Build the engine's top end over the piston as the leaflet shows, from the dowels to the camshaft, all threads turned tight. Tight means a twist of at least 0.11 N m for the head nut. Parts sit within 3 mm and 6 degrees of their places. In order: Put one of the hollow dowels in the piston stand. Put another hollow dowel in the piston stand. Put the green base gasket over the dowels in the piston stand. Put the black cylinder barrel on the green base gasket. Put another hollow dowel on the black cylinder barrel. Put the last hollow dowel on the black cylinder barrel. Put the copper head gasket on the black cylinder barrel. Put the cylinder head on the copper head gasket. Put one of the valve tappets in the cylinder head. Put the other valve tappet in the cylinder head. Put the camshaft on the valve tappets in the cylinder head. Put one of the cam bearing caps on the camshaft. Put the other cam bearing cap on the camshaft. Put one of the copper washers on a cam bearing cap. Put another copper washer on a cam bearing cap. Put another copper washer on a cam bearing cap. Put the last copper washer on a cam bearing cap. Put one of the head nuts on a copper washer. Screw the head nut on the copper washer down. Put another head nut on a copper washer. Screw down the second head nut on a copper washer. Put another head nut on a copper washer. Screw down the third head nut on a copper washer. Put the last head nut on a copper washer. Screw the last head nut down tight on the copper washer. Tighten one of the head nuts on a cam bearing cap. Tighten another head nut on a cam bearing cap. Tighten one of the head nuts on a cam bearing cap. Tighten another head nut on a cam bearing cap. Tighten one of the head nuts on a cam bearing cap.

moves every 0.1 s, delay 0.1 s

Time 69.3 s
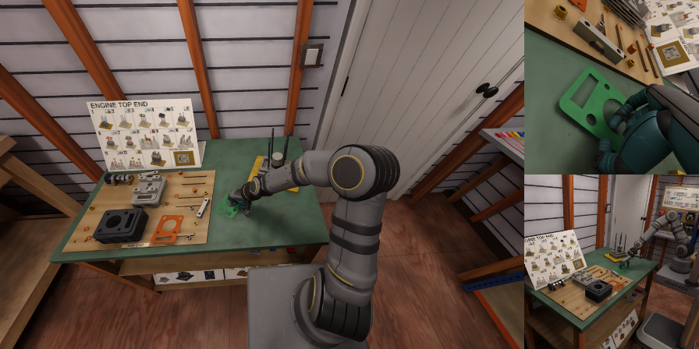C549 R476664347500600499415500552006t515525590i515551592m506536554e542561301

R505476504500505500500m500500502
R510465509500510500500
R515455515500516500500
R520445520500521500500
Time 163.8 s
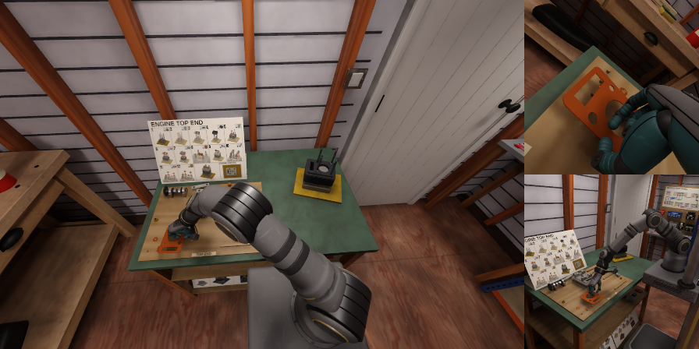C549 R423675324501599489400501501006t514525590i515551591m506537557e491573295

B500557500
B500549500
B500540499
B500530499
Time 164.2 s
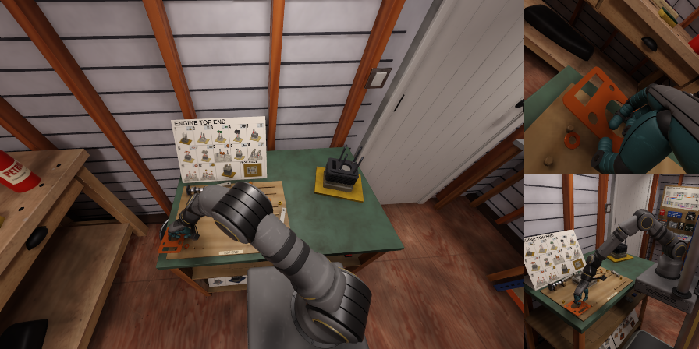C548 R423678325501599489400501502006t514525590i515551591m506537557e491576295

B500519500
hold
hold
hold
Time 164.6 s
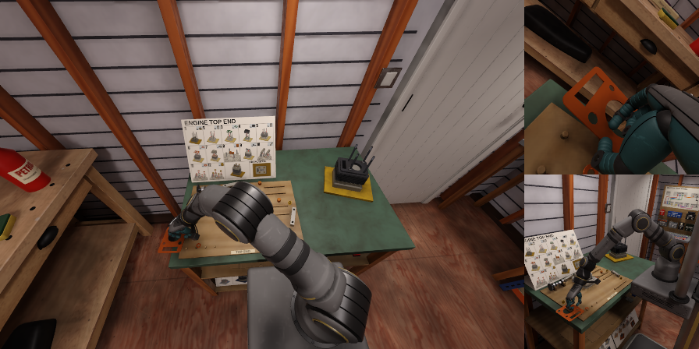C549 R428676322501599489400501501006t514525590i515551591m506537557e496574293

R510496503500503500500 B500501500
R520493507500506500500
R535488513501510500500
R547484517501513500500
